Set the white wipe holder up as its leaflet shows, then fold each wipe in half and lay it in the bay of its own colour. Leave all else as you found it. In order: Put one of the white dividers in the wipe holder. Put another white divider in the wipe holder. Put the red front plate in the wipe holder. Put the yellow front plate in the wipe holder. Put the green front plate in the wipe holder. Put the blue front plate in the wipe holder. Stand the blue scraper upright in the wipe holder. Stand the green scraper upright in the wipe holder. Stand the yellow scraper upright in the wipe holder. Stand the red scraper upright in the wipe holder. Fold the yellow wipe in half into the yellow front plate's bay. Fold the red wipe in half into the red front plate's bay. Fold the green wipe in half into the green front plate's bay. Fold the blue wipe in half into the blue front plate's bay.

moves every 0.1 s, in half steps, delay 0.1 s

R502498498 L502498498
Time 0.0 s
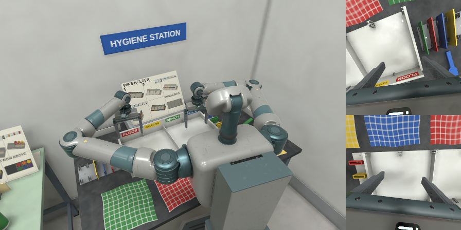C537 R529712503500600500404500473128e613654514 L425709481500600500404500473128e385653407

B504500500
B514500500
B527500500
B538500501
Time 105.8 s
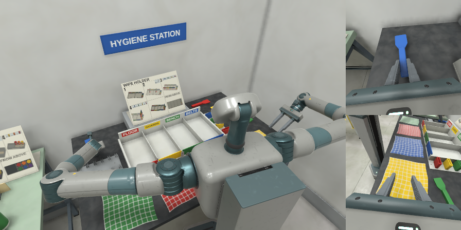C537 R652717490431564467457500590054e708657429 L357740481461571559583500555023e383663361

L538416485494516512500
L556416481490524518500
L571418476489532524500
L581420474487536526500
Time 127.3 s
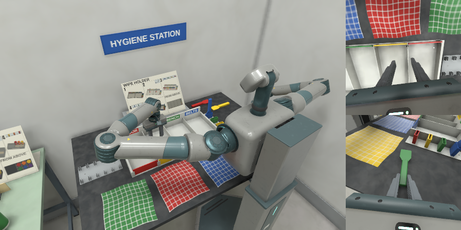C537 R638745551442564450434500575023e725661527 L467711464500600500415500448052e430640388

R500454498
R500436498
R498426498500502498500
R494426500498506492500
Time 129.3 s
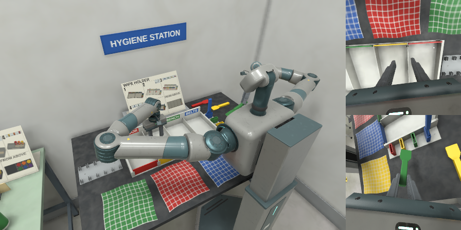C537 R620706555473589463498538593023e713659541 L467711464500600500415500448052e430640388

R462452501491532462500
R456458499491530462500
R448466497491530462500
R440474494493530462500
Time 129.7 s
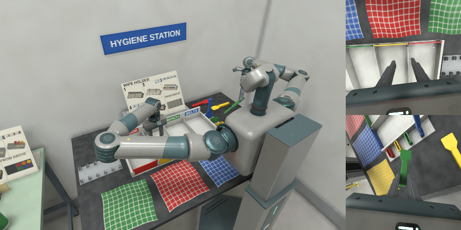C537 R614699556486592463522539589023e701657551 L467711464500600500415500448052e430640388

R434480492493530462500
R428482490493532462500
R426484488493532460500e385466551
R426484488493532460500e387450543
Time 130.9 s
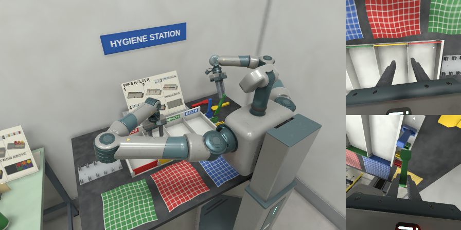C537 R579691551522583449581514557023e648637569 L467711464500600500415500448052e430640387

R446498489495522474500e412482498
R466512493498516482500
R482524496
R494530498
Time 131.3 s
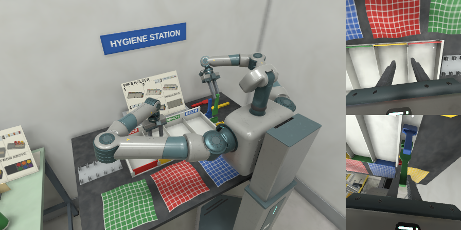C537 R570690550528577443589502546023e634633569 L467711464500600500415500448052e430640387

R500530498
R502522498
R502514498
hold
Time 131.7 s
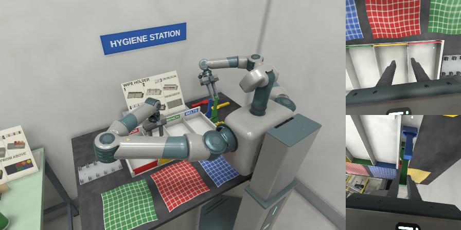C537 R568695550528577442590500544023e632635569 L467711464500600500415500448052e430640387

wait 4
R504498500
hold
R506498500
hold
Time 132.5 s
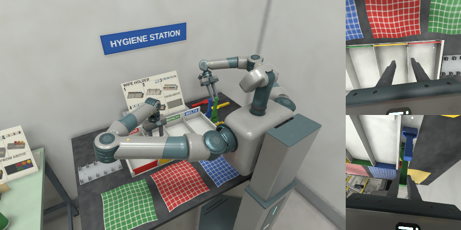C537 R568696550528577442590500544023e633636570 L467711464500600500415500448052e430640387

hold
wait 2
R502500500
hold
R504502500500500498500
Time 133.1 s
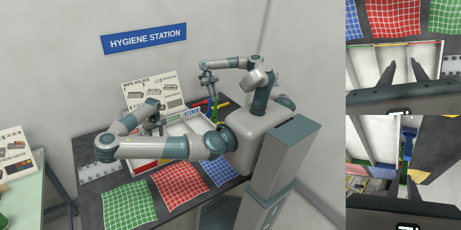C537 R569696550528577443590500544023e633636570 L467711464500600500415500448052e430640387

R504504500
R506508498
R504512498
R504514498
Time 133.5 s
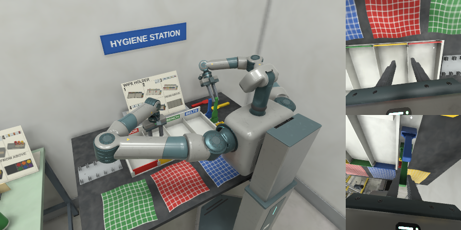C537 R569697550529576442590499544023e632636570 L467711464500600500415500448052e430640387

R504516500
R502520500
R502522500
R502528498
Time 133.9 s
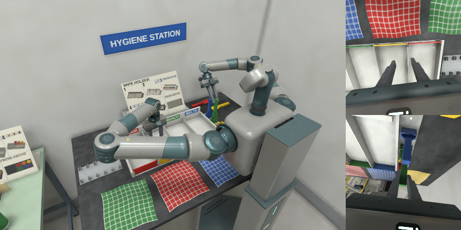C537 R569700550529576442590500544023e633638570 L467711464500600500415500448052e430640387

R504530498
R504534498
R504532500
R502530500
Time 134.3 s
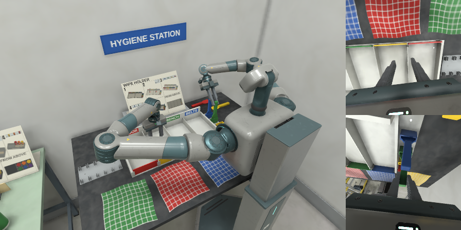C537 R569705550529576442590500544023e632641570 L467711464500600500415500448052e430640387

R502526500
R502520498
R502516498
hold
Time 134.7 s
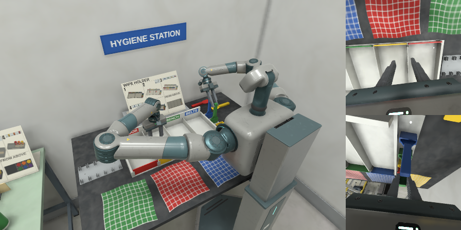C537 R569709550529576442590500544023e632643571 L467711464500600500415500448052e430640387

R502514498
hold
hold
R504508498500500500523
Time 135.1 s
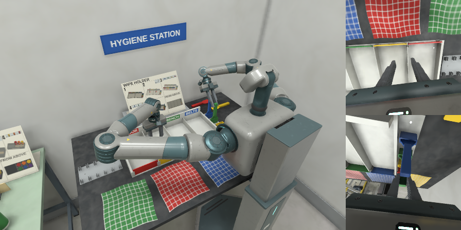C537 R569709550529576442590499544023e632643571 L467711464500600500415500448052e430640387

R504502498
hold
R504490498
hold
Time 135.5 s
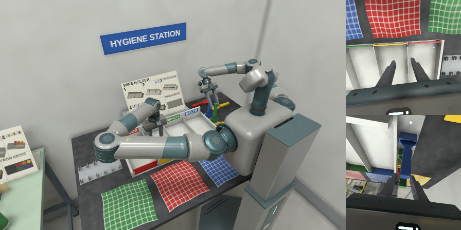C537 R569709550529576442590499544046e632644571 L467711464500600500415500448052e430640387

hold
hold
hold
hold
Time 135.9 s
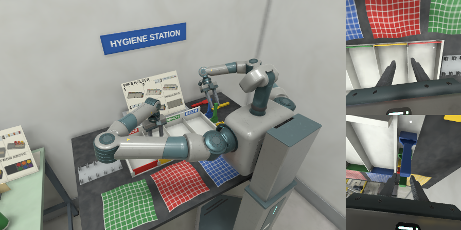C537 R569709550529576442590499544046e632643571 L467711464500600500415500448052e430640387

hold
hold
R502496500
R500490502
R498474506
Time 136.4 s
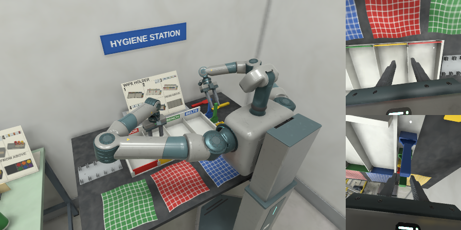C537 R569709550529576442590499544046e632643571 L467711464500600500415500448052e430640387

R494456512
R492438518
R493428522500500502500e486462492
R501434528502496506500e496462492
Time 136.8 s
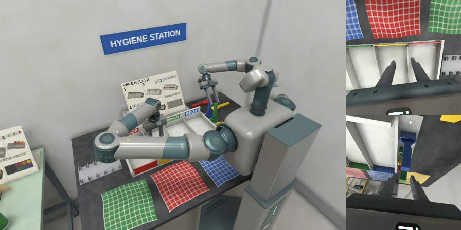C537 R568702552529576442590500544046e631641570 L467711464500600500415500448052e430640387

R513444536504492512500e510456492
R531466545507484522500e534460493
R547482555511478530500
R558496560513474536500
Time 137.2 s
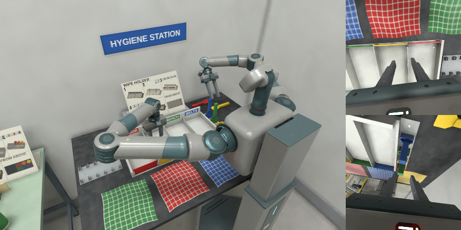C537 R570694558526580445587505549046e633634569 L467711464500600500415500448052e430640387

R562504562513472538500
R562506562513472538500
R560508562513470540500
R556512559515470540500
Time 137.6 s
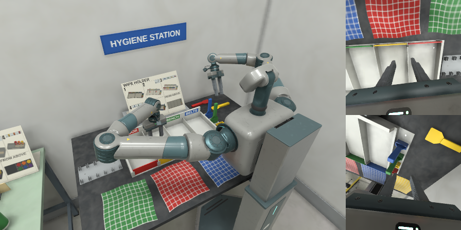C537 R579694568516587454576518562046e646633569 L467711464500600500415500448052e430640387

R547518555515470540500
R539526551515470540500
R533532547515470540500
R529536545515470540500
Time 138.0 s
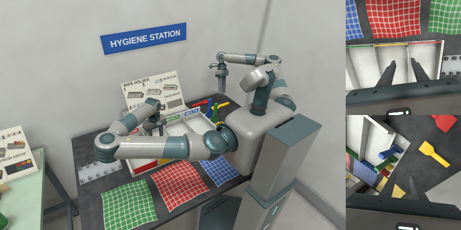C537 R586698577503593463559528576046e661637567 L467711464500600500415500448052e430640387

R525534543513472538500
R525534541513472538500
R523534541513472540500
R525534541515470540500
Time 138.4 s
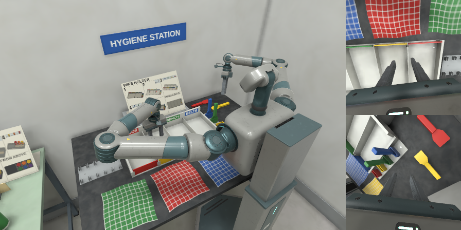C537 R590703585488594469539533586046e672643565 L467711464500600500415500448052e430640387

R525534543515470542500
R525532541515472540500
R525532541513472540500
R523532539513472540500
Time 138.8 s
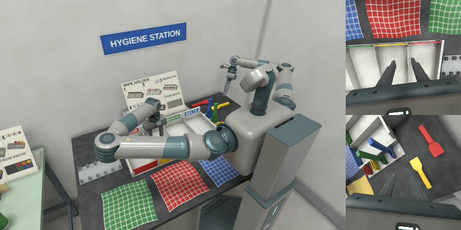C537 R594709591472592473517533593046e682649562 L467711464500600500415500448052e430640387

R523532539513472540500
R525532539515472540500
R525530539515470540500
R527530539515470540500
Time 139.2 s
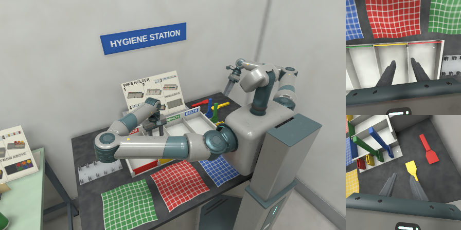C537 R598714598457586473495528596046e689656559 L467711464500600500415500448052e430640387

R525530539515470542500
R525530537515472540500
R525530537515472540500
R525528535515472540500
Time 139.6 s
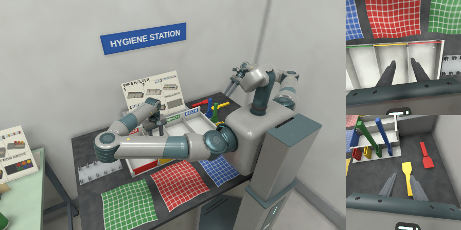C537 R602719605443577471474517595046e692662557 L467711464500600500415500448052e430640387

R525530533513472538500
R521534527511476532500
R517538522509482524500
R510544512506490516500
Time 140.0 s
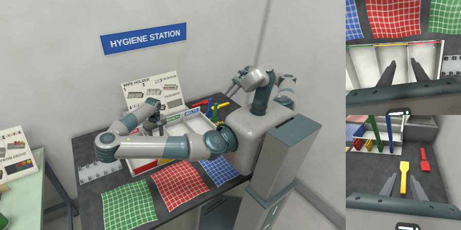C537 R605725610434567467459504591046e690668557 L467711464500600500415500448052e430640387

R506548506
R506548502
R502542500
R502530498
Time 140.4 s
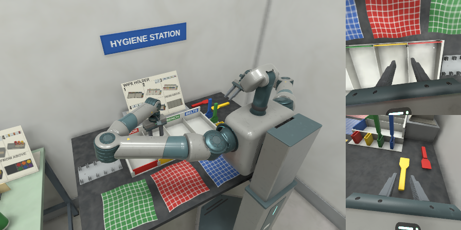C537 R607732612431564466456500590046e688673558 L467711464500600500415500448052e430640387

R500518498
hold
hold
hold
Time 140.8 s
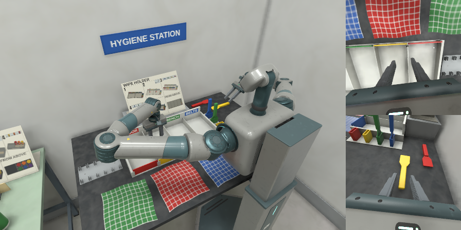C537 R607736612431564466456500590046e687675558 L467711464500600500415500448052e430640387

hold
hold
hold
R498498496
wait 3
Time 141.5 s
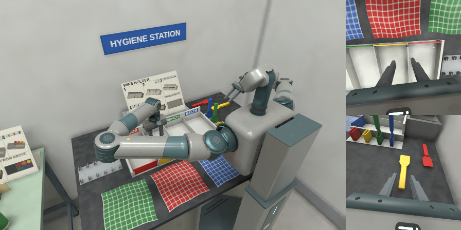C537 R606736611431564466456500590046e687675558 L467711464500600500415500448052e430640387

hold
R500502498
R500510498
R500518498500498500497
R500528498
R500534498
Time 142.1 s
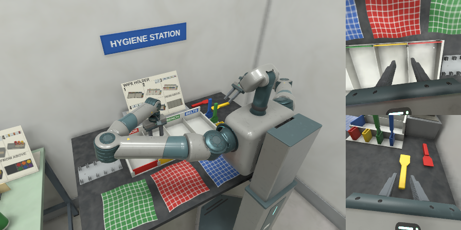C537 R606737611431564466455500590043e686675558 L467711464500600500415500448052e430640387

R500534498
R500530498
R500522498
hold
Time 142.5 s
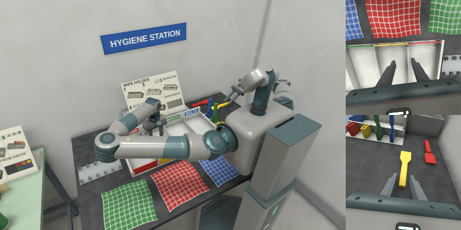C537 R606743611432564465455500589043e684678559 L467711464500600500415500448052e430640387

R500504498
hold
R500500498500500500460
R500498498500500500460
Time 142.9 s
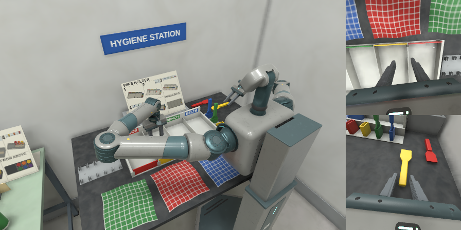C537 R606745611432564465455500589043e684679559 L467711464500600500415500448052e430640387

R500498498500500500460
hold
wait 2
R500494498
R500488498
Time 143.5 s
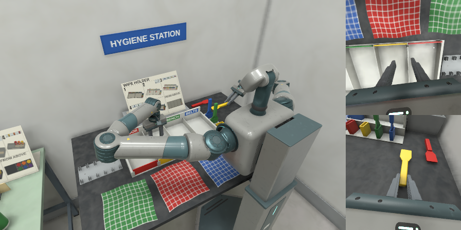C537 R606745611432564465455500589023e684679559 L467711464500600500415500448052e430640387

R500472498e502484502
R500456498e506474502
R500436496
R502426492500502498500
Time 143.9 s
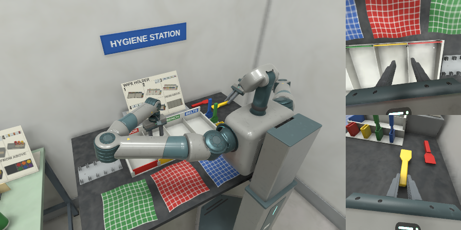C537 R606741612432564465455500589023e685677559 L467711464500600500415500448052e430640387

R503422480498506492500
R507428466494510484500
R511436448491516476500
R514444434489522470500
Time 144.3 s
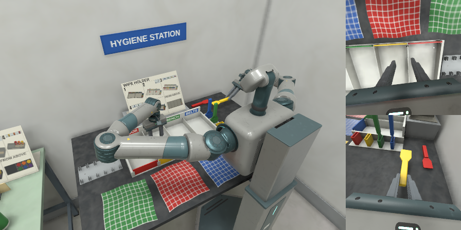C537 R607729609434568467458504591023e690670557 L467711464500600500415500448052e430640387

R516446426487526466500
R516448420487528464500
R516448420487528462500
R518448418487528462500
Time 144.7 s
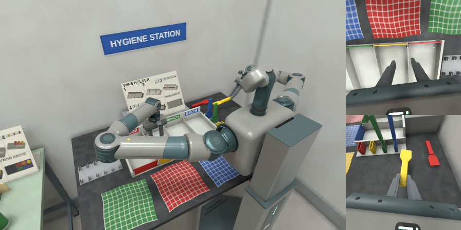C537 R609721597443577471474516595023e700663551 L467711464500600500415500448052e430640387

R518448418485528462500
R518450418485530462500
R520450417485530462500
R518450418487528462500
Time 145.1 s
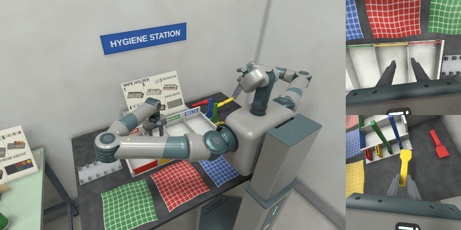C537 R612713585456586474494526596023e706658547 L467711464500600500415500448052e430640388

R520448417487528462500
R518448416487528462500
R520446415485528462500e490470506
R518446416485528460500
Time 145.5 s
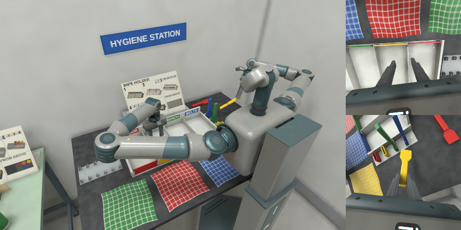C537 R615706572471592474515532594023e707655546 L467711464500600500415500448052e430640388

R510448418485528460500
R498454424485528460500
R476464435485528462500
R454472443485528462500
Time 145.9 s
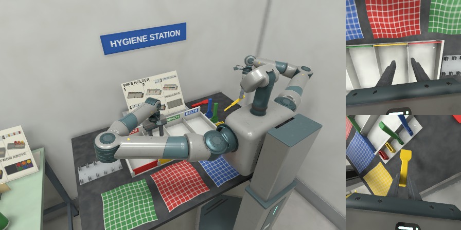C537 R616698559486594470537533587023e704650548 L467711464500600500415500448052e430640388

R439480452487528462500
R431482454487528462500
R427484456487528462500
R427484454487528462500e385464551
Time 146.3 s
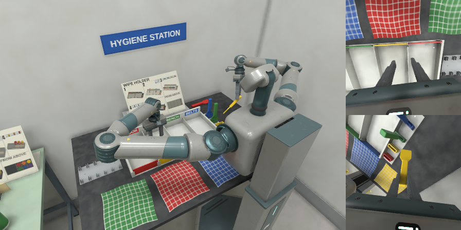C537 R607695551501593464556529577023e690645557 L467711464500600500415500448052e430640388

R425484454487530462500
R425482456487530462500
R423482456487530462500
R425482456487528462500
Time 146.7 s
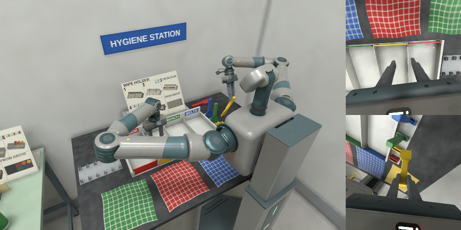C537 R595692545514589456573521565023e672640565 L467711464500600500415500448052e430640388

R425482456489528462500
R427482456489528464500
R435488460489526468500
R447498467491520474500
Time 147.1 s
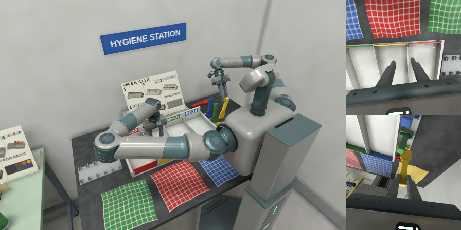C537 R582690538525581447585507551023e653637569 L467711464500600500415500448052e430640388

R465512477494514482500
R482524486
R494530494
R500530498
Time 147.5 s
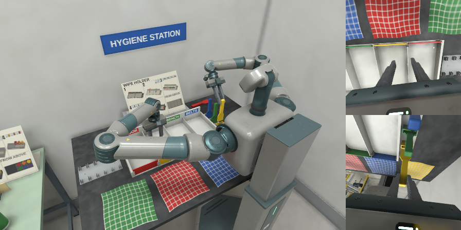C537 R576692534528577442589500545023e643637570 L467711464500600500415500448052e430640387

R502522498
R502514498
hold
hold
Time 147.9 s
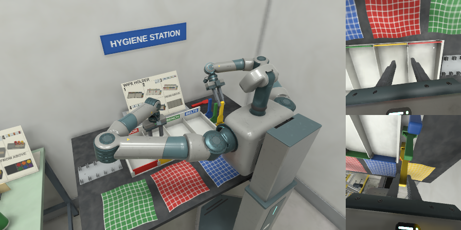C537 R576696534528577442590500544023e642639570 L467711464500600500415500448052e430640387

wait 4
R504500500
hold
hold
hold
R504498500500500498500
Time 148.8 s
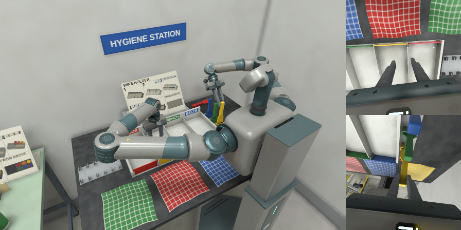C537 R576696534528577442590500544023e643640570 L467711464500600500415500448052e430640387

R504500500
R506502500
R506506500e498498500
R506510500
R504512500
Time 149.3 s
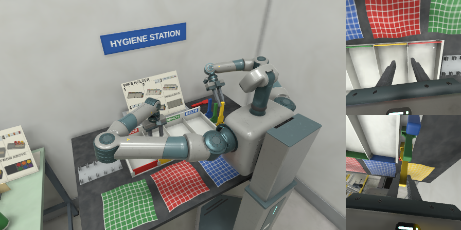C537 R577697534529576442590500545023e642640570 L467711464500600500415500448052e430640387

R502516500
R502518500
R504522500
R504526500
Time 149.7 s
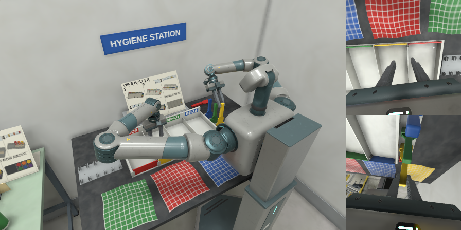C537 R577699534529576442590500544023e643640570 L467711464500600500415500448052e430640387

R504532498
R504534498
R502534498
R502530500
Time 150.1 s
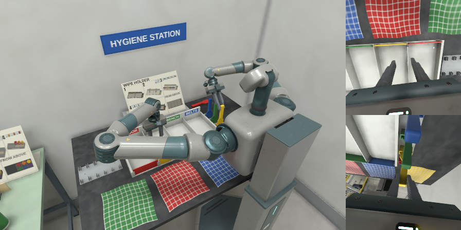C537 R577704534529576442590500544023e643643571 L467711464500600500415500448052e430640387

R502526500
R504522500
R504518500
hold
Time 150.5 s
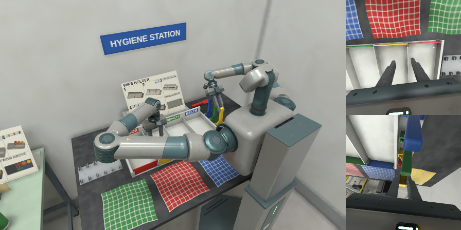C537 R577708534529576442590500545023e642646571 L467711464500600500415500448052e430640387

hold
R504512500
hold
R504512498
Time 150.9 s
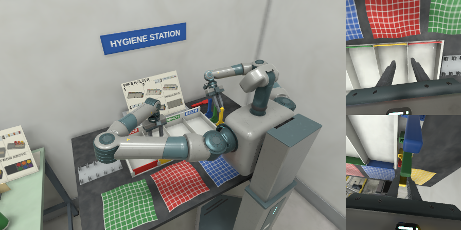C537 R577708535529576442590500545023e642646571 L467711464500600500415500448052e430640387

R504512498
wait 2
R504506498502500500523
R504500498
hold
